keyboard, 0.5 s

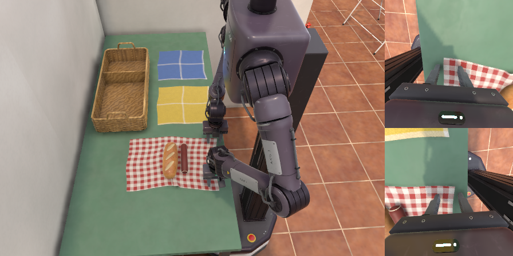R 103 1128 874, 0 100 0, 100 0 5, 44. L 98 1129 642, 0 100 0, -100 0 -4, 44. Base. Camera 1149, 0 76 64, 100 0 0

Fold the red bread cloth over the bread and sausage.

R> d1 f10 w1 x40 L> d1 f10 x40
